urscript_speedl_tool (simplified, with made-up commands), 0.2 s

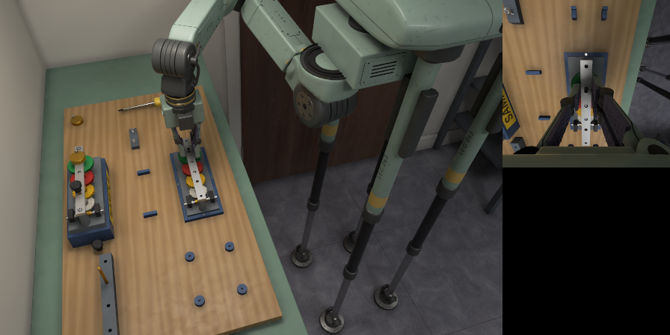R -143 700 691, 0 100 0, 96 0 28, 17. Base. Camera 791, 0 74 67, 100 -1 0

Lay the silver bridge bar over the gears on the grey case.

speedl(in_tool([0.000, 0.000, 0.000, 0.00, 0.00, 0.00]), a=5)
rq_move(186)
set_base([0.000, 0.000, 0.00])
